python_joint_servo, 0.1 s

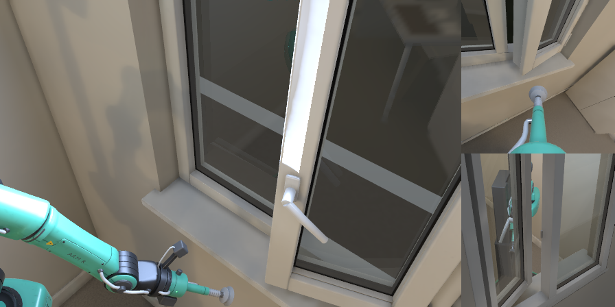R joints 91 6 17 125 -9 -20 -17, 63 -522 1189, 4 -79 -61, -90 -29 31, 40. Torso joints 877. Camera -402 -476 2130, 70 -7 -71, -10 -99 1
arm.servo_j([1.591, 0.104, 0.293, 2.189, -0.158, -0.358, -0.305])
arm.gripper.move(0.040)
torso.move(0.877)

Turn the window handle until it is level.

arm.servo_j([1.692, 0.128, 0.288, 2.153, -0.375, -0.524, -0.141])
